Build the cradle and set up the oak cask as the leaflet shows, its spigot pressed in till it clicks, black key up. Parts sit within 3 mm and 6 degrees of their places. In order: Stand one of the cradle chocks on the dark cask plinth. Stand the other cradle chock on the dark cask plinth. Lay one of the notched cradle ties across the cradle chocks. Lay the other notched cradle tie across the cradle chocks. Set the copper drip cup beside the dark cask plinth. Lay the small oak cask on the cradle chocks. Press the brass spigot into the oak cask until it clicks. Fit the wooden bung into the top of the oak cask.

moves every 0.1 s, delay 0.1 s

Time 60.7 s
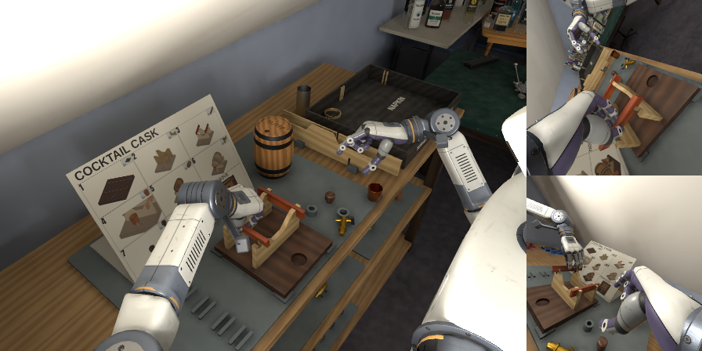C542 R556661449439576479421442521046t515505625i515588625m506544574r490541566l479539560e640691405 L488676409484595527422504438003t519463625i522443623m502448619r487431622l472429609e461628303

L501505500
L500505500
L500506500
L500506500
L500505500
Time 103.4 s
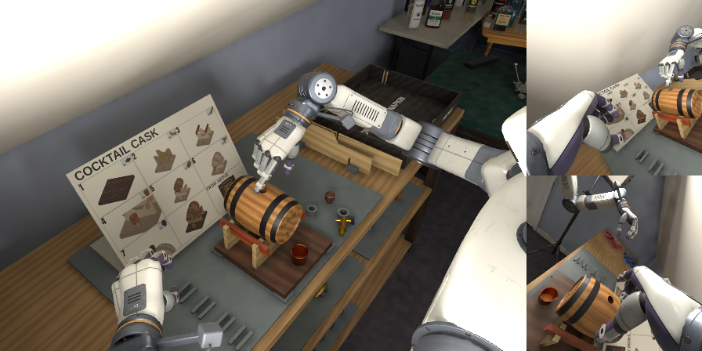C542 R505655424478597490440478423072t515488623i515605624m506544576r490540569l479538562e600651450 L461646353510576564535557426028t515475624i521431625m504432625r487431622l472429609e498683260

R513499504497509497500t500516501i500488501
R519500506496512496500t500511500i500489500
R522502507496515496500t500511499i500490499
R524504507496516495500t500514500i500489500
R525507507495517494500t500513500i500488500
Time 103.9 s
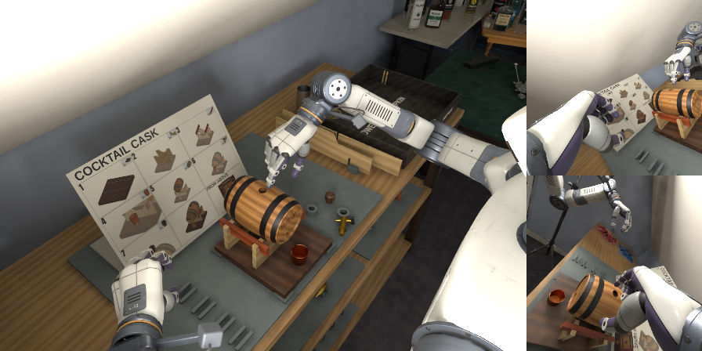C542 R514655427481598489425479438039t515511624i515586625m506544574r490540566l479539559e612651452 L461646353510576564535557426028t515475624i521431625m504432625r487431622l472429609e498683260

R526511508495518494500t500510500i500488500
R526513508495518495500t500507500i500488500
R527516509495518494500t500503499i500495499m500500499
R526518508495517494500t501516496i502484496m500500497r500500497l500501498
R526521508495517494500t500504499i500494499m500500499r500500499l500501500
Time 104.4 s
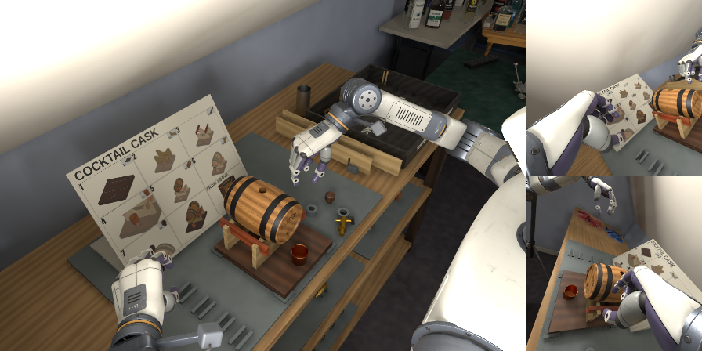C542 R528661430488598485407483467018t515524624i515571625m506543574r490540566l479539559e633649450 L461646353510576564535557426028t515475624i521431625m504432625r487431622l472429609e498683260

R525524508495517495500t501513497i502485497m500500498r500500498l500500499
R525527509495518495500t500499501i499501501m500500502r500500501l500500501
R526529508495517494500t500492502i499507502
R527532508496517494500
R526534508496517494500t499493501r500500501
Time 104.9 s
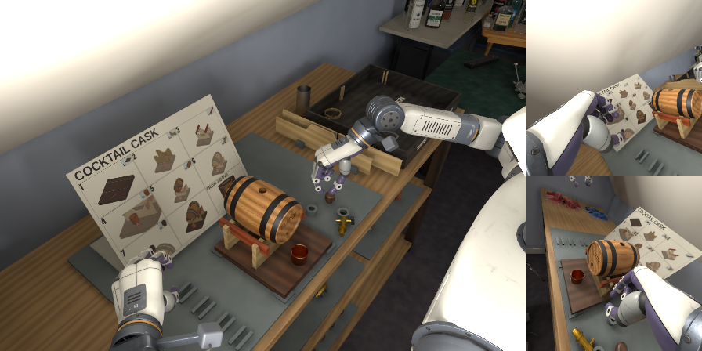C542 R541675434492597479400491498011t516529624i516565625m506543574r490540565l478539559e652642446 L461646353510576564535557426028t515475624i521431625m504432625r487431622l472429609e499683260

R524534507496516495500
R521532507496515495500
R517527506497512496500
R513521504498509497500
R507512502
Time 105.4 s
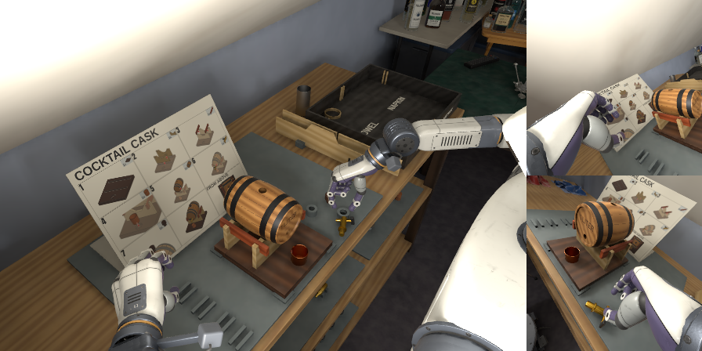C542 R552691437493596474403500524017t515525624i516569625m506543574r490540566l478540559e661634443 L461646353510576564535557426028t515475624i521431625m504432625r487431622l472429609e498683260

hold
R500500501500500500500
hold
hold
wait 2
R498508497500499500500
